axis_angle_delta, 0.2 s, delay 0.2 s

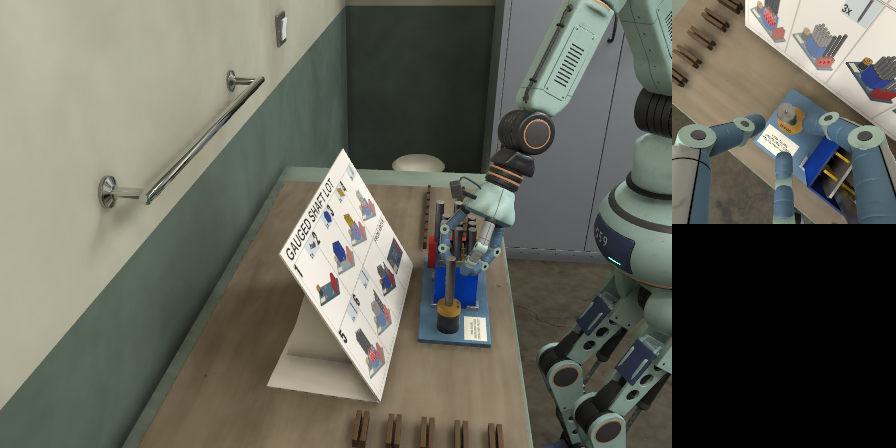R 498 212 154, 47 23 -85, -16 -92 -35, 40, tips 0 -28 147, 24 14 147, -24 14 147. Base. Camera 873 1106 750, -15 -87 -47, -98 18 -3

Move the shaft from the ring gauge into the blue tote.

position: 1.8 0.1 2.1; rotation: -0.39 0.85 0.34 23.4; gripper: 4.0; index: 0.0 0.0 0.0
base: 0.0 0.0 0.0
